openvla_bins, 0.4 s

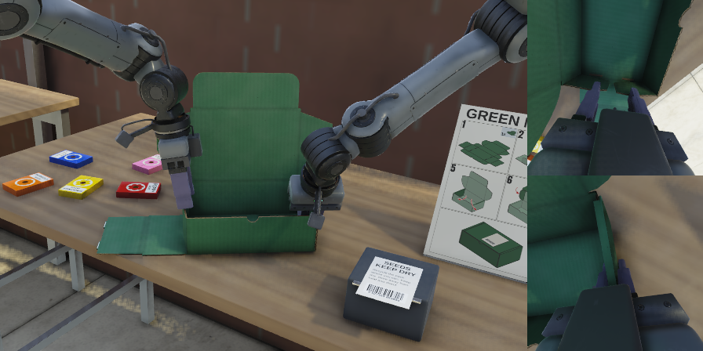R 87 92 1070, -9 62 78, 99 0 11, 14. L -148 38 1020, 12 92 37, 8 37 -93, 51. Base. Camera 525, 5 -92 -39

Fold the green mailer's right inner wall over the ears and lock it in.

128 128 128 128 128 128 69 128 128 128 128 128 128 147 128 128 128
